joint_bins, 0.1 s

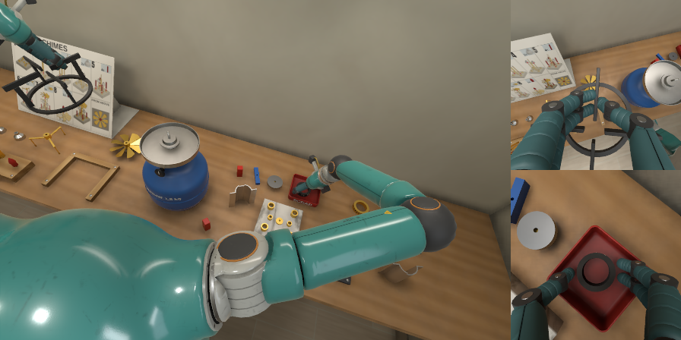R joints 88 100 -91 100 106 -37 72, 504 -441 745, 29 19 -94, 53 -85 -1, 61, tips 0 -40 146, 12 38 147, -12 39 146. L joints 114 91 -44 110 -73 94 -67, 492 258 1129, 41 -22 -89, -49 -87 -1, 0, tips 0 8 145, 12 -7 146, -12 -7 146. Torso joints 382. Camera -40 -218 1502, 62 -4 -79, 9 -99 11

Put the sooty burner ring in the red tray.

129 130 129 129 128 126 128 128 128 128 128 128 128 128 128 128 128 128 128 128 128 128 128 128 0 128 128 128 128 128 128 128 128 128 128
